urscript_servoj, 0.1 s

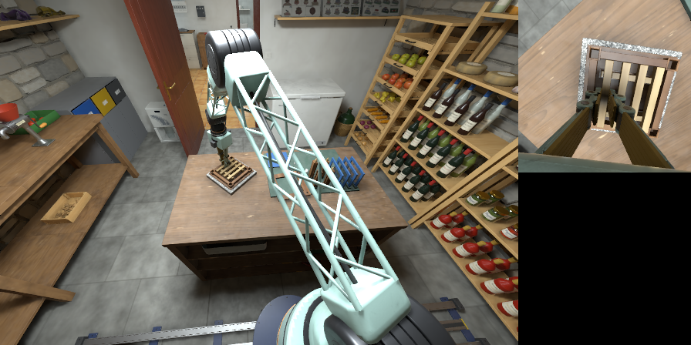R joints -23 61 78 0 41 67, 895 360 924, 0 0 -100, -70 -71 0, 15. Torso joints 278. Base. Head -5 47. Camera 59 204 1707, 68 -5 -73, -8 -100 0
servoj([-0.3945, 1.0604, 1.3537, 0.0004, 0.7234, 1.1764])
rq_move(234)
set_torso([0.278])
set_base([0.000, 0.000, 0.0000])
set_head([-0.0803, 0.8157])

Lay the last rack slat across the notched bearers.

servoj([-0.3942, 1.0601, 1.3540, 0.0016, 0.7236, 1.1746])
rq_move(219)
set_head([-0.0818, 0.8156])
